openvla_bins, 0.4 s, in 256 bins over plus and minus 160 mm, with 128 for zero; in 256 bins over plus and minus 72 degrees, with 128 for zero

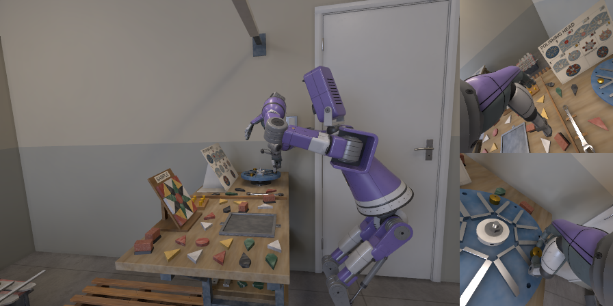R 306 130 1808, 4 99 14, 30 -15 94, 12, tips 17 28 106, 18 65 109, 6 44 63, -10 42 56. L 156 -86 1477, 5 99 15, 98 -2 -21, 96, tips 15 12 123, 21 -106 124, 4 -106 125, -13 -107 122. Base. Camera 480, -5 -99 -15

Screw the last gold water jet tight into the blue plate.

127 128 129 124 54 117 52 127 123 128 127 133 127 128 128 133 128 127 132 128 128 128 128 128 128 255 128 128 128 128 128 128 128 128 128 128 128 128 128 128 128
